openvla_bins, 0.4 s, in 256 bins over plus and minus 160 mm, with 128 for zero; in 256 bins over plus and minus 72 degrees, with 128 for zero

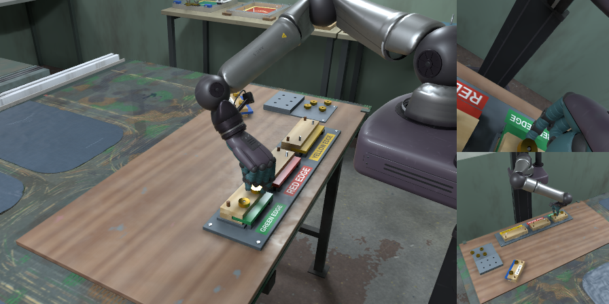R 66 80 954, -1 87 50, 81 29 -50, 9, tips 8 30 123, 17 62 125, 7 45 63, -11 43 56, -22 41 51. Base. Camera 602, 1 -87 -50

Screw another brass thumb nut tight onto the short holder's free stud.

126 120 120 128 127 127 60 132 120 129 126 139 128 128 127 133 128 128 132 127 128 131 128 128 128
